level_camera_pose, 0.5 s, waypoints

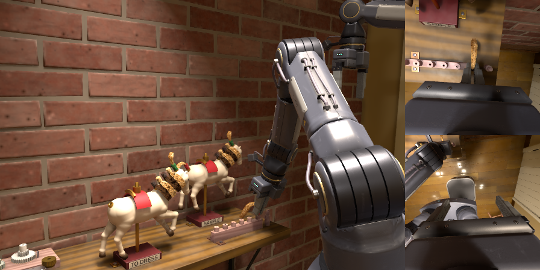R 414 -1 1011, 0 100 0, 79 0 61, 110. L 181 364 1076, -23 92 30, 79 0 61, 6. Base. Camera 423, 0 12 99, 100 -2 0
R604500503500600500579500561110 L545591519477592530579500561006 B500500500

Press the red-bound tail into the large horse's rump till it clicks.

L534561504482597519544491589000
